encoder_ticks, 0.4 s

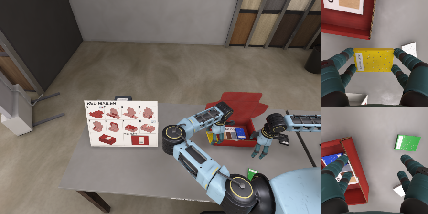R joints 83 30 -96 113 80 -84 -81, 385 -53 133, 1 0 -100, -97 26 -1, 95, tips 19 -56 131, 19 56 131, -19 56 131, -19 -55 131. L joints 81 45 -91 105 82 -85 65, 454 163 133, -2 0 -100, -100 -9 2, 69, tips 19 41 131, 19 -44 131, -19 -44 131, -19 42 131. Torso joints 786. Base. Camera -66 457 986, 66 0 -75, -1 -100 -1
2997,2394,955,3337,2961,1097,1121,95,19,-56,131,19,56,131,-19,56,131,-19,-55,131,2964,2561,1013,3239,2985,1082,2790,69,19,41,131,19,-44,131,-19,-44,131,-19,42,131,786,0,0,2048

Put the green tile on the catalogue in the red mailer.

2973,2406,943,3550,2917,1065,1399,95,19,-56,131,19,56,131,-19,55,131,-19,-56,131,2972,2275,1034,2890,2990,1076,2633,54,19,25,129,19,-18,128,-19,-19,128,-19,19,128,786,0,0,2048
